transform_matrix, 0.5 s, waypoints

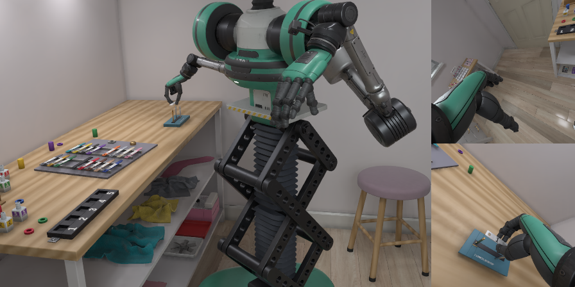R -116 -755 105, 2 -3 -100, 63 -78 4, 9, tips 15 34 124, 24 59 125, 6 58 125, -10 43 56, -22 42 51. L 321 404 333, 0 0 -100, -100 0 0, 96, tips 15 12 123, 21 -106 124, 4 -106 125, -13 -107 122, -28 -104 102. Base. Camera 1012 1027 576, -58 -75 -31, -79 62 -4
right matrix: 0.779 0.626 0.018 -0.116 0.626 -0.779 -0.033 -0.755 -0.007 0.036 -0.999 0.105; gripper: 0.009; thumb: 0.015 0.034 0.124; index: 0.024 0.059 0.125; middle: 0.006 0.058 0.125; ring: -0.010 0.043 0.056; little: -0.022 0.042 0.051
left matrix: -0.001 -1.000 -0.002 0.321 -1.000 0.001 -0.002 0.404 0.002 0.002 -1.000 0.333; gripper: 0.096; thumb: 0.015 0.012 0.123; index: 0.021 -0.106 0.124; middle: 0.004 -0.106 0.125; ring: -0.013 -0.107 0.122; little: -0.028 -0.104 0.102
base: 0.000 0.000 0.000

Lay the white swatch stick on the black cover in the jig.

right matrix: 0.750 0.662 0.019 -0.116 0.662 -0.749 -0.031 -0.752 -0.007 0.036 -0.999 0.095; gripper: 0.000; thumb: 0.017 0.051 0.118; index: 0.022 0.051 0.122; middle: 0.006 0.050 0.122; ring: -0.010 0.042 0.056; little: -0.021 0.042 0.051
left matrix: -0.001 -1.000 -0.001 0.322 -1.000 0.001 -0.001 0.404 0.001 0.001 -1.000 0.332
